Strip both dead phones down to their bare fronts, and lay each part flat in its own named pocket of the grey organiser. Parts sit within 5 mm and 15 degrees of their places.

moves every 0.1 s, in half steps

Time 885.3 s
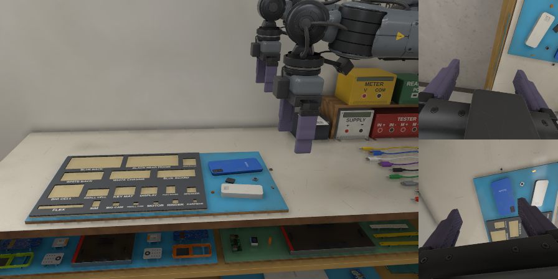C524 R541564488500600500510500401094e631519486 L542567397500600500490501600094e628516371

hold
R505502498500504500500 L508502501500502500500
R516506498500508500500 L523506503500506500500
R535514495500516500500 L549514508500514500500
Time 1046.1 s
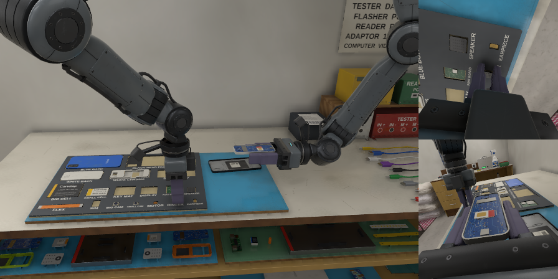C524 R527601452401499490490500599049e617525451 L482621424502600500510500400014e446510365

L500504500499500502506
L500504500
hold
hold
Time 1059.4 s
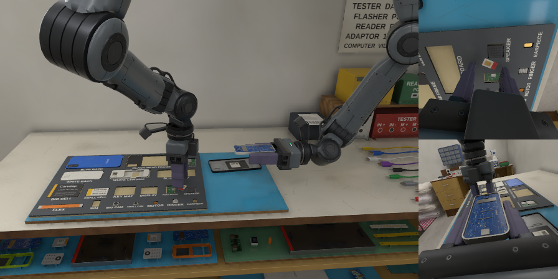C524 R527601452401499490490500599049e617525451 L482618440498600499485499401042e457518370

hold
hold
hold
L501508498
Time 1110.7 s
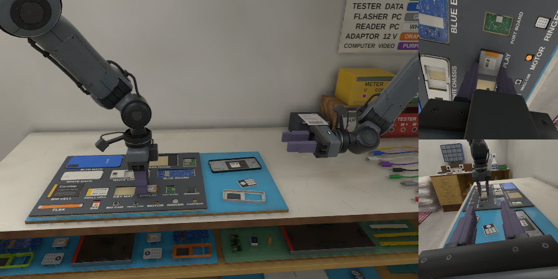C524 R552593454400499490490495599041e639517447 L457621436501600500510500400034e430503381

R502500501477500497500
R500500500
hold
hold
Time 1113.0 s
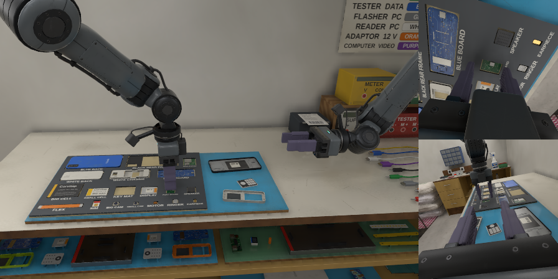C524 R552593454400500490490500600041e639517446 L478619439501600501518500402047e436509382

L603502518499488502500
L602500520500488500500
L601500519500488500500
L602500520500490500500
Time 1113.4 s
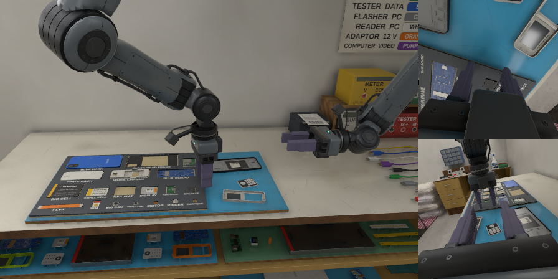C524 R552593454400500490490500600041e639517446 L500619443500600500527500404047e448517387

L602500520500490500500
L599500518500490500500
L589500516500490500500
L567500511500492500500
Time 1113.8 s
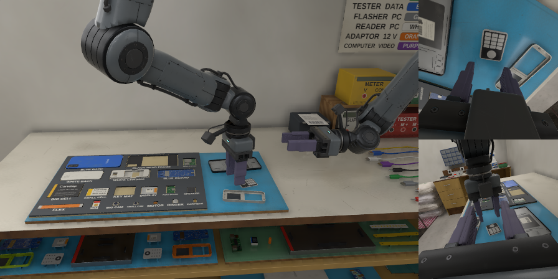C524 R552593454400500490490500600041e639517446 L521619447500600500534500406047e462524392

L542498509500494500500
L516500503
L504500502
hold
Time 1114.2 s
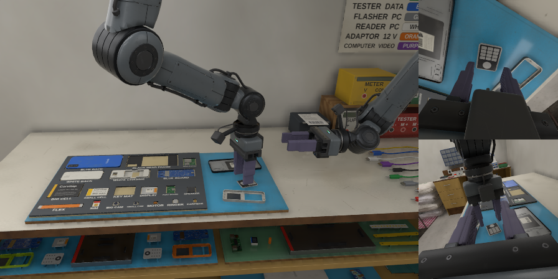C524 R552593454400500490490500600041e639517446 L524619448500600500536500407047e466525394

hold
L499512502
L499524502
L499524502
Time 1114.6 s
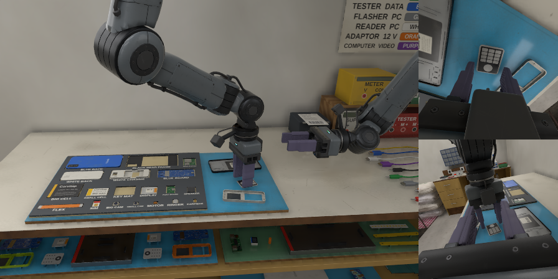C524 R552593454400500490490500600041e639517446 L524622448500600500536500407047e466525395

L500516500
L500510500
L500508500
hold
L499504502500500500500
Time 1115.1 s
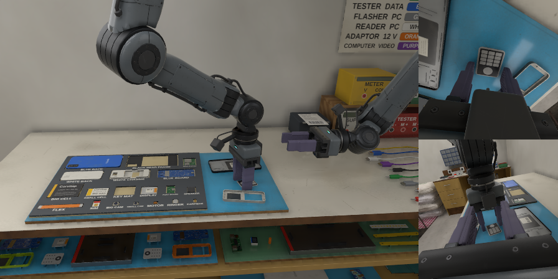C524 R552593454400500490490500600041e639517446 L524624448500600500535500406046e467525396

L499504502500500500497
L500502500500500500496
hold
hold
hold
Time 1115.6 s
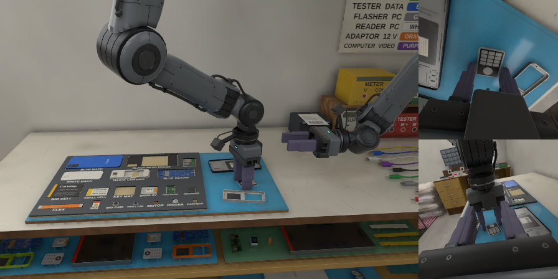C524 R552593454400500490490500600041e639517446 L524624448500600500535500406042e467525397

L499504502500500500497
hold
L500502500500500500497
hold
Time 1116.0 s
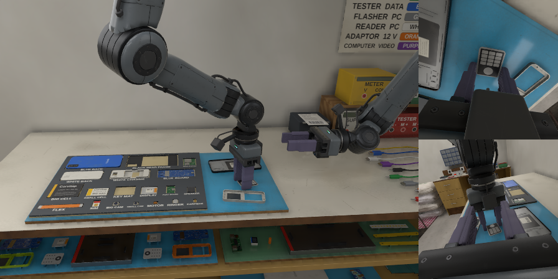C524 R552593454400500490490500600041e639517446 L524624448500600500535500406040e467525397

hold
L498502499500500500496
L498502499500500500509
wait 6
R500500500500500500507 L498492499
L498480499
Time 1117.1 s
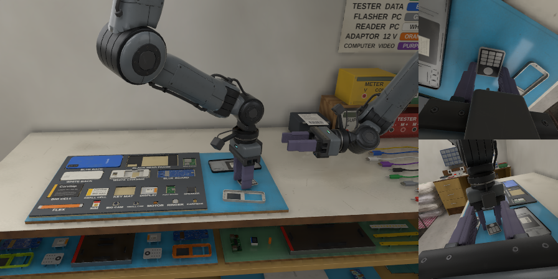C524 R552593454400500490490500600041e639517446 L524623448500600500535500406040e467525396

L500462500500502500500
L506446501500504500500
L520434504500510500500
L533426510500518500500
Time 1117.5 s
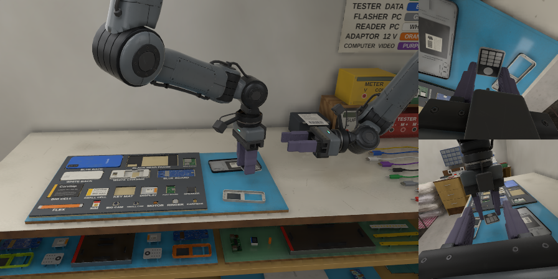C524 R552593454400500490490500600048e639517446 L527610449500600500530500405040e467525392

R499500497 L545418512500526500500
R493502495 L548418514500530500500
R483502493 L539436510499524502500
R474500495 L525460508499514502500
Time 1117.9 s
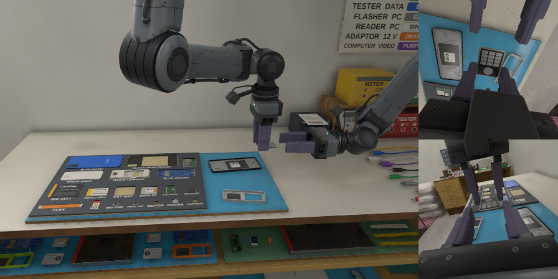C524 R550593453400500490490500600048e638517446 L536595452500600500512500401040e478527389

R468498497 L511480505500506500500
R470500498
R479500498
R487500499
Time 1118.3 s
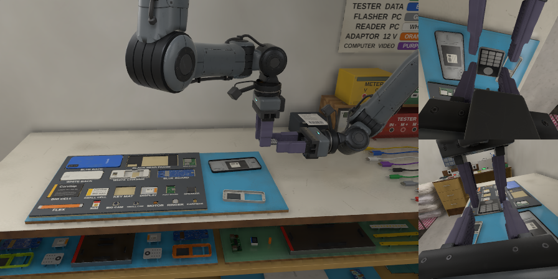C524 R544593453400500490490500600048e635519444 L537593452500600500510500400040e481527388

hold
hold
R500500500
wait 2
R497500501
R496500500
R491500501
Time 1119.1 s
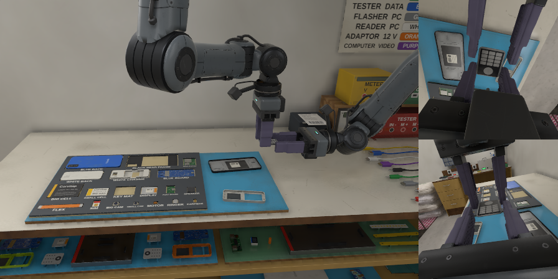C524 R543593453400500490490500600048e634519444 L537593452500600500510500400040e481527388

R489500500
R489500500
R493498501
hold
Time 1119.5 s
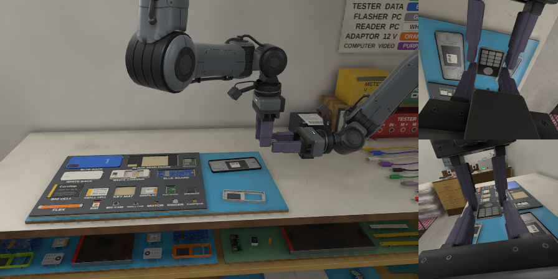C524 R541593453400500490490500600048e633519443 L537593452500600500510500401040e481527388

R500500500
R501500498500500500497
hold
R500500500
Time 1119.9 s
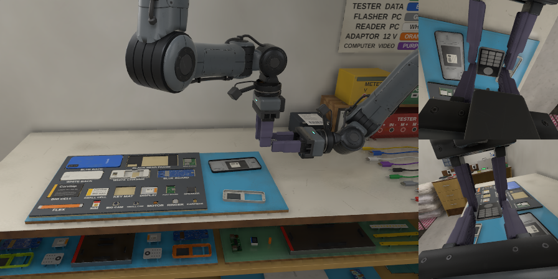C524 R541593453400500490490500600045e634519443 L537593452500600500510500401040e481527388

R500502500500500500497
hold
R498500499500500500497
hold
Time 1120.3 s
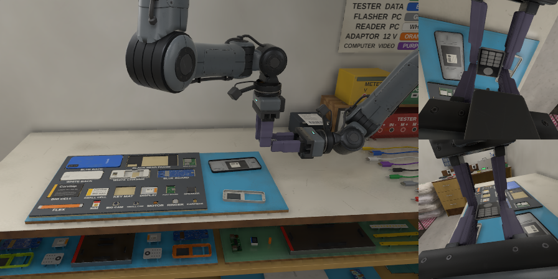C524 R541593453400500491491500600040e633519443 L537593452500600500510500400040e481527388

R500500500500500500497
hold
hold
R500500500500498500496
R500500500500498500508
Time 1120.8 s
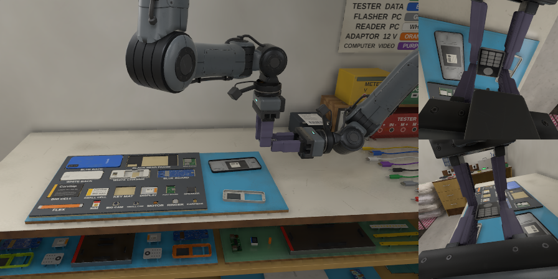C524 R541593453401500490490500599039e633519444 L537593452500600500510500401040e481527388

R500500500500500500500
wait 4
L500500500500500500510
L500500500500500500509
hold
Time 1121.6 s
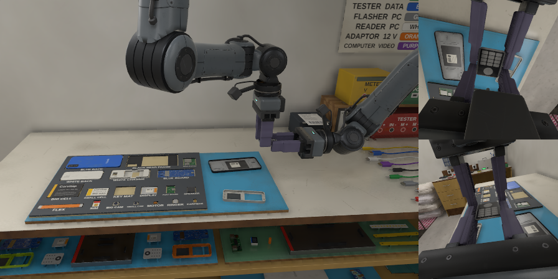C524 R541593453400500490490500600039e633519444 L537593452500600500510500400040e481527388

hold
hold
hold
hold
hold
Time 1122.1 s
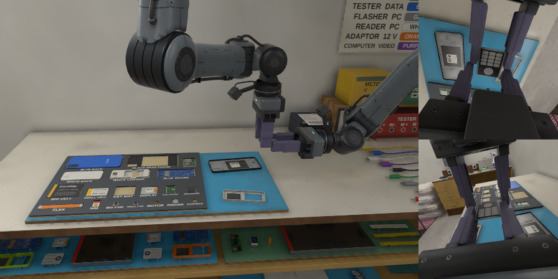C524 R541593453400500490490500600039e633519444 L537593452500600500510500400049e481527388

R500500500508500501500
R500500500525500502500
R500498500550500506500
R500500500573500507500
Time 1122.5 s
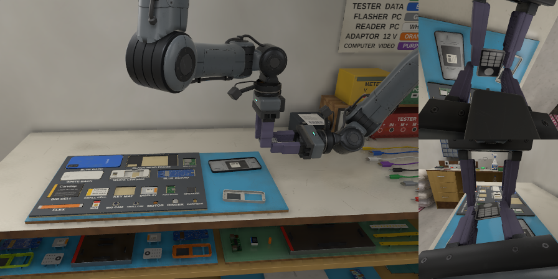C524 R541593453400500490491472596039e634519445 L537593452500600500510500400049e481527388

R500500500589500510500
R500500500598500509500
R500500500603500509500
R501500498604500512500
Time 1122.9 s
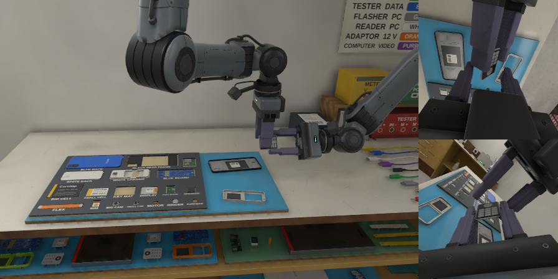C524 R541593453401500490495414550039e638517448 L537593452500600500510500400049e481527388

R500500500604500512500
R500500500605500510500
R500500500605502510500
R500500500604502512500
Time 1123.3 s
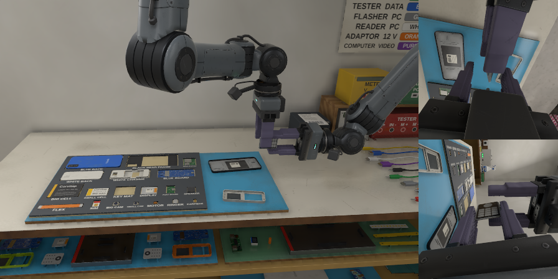C524 R541593453400500490503404473039e641516452 L537593452500600500510500400049e481527388

R500500500604500512500
R502500501605500510500
R502500501605500510500e503494528
R500500500602500511500
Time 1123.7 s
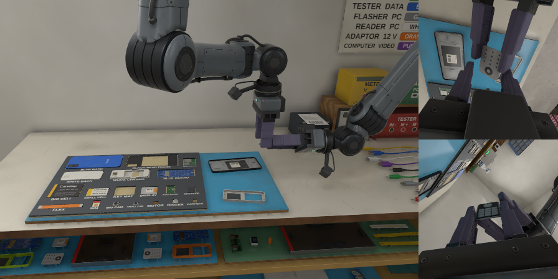C524 R541593453401500490509452413039e642515457 L537593452500600500510500400049e481527388

R499500502592500509500
R498500499575502508500
R501500498552502505500
R500500500523500501500
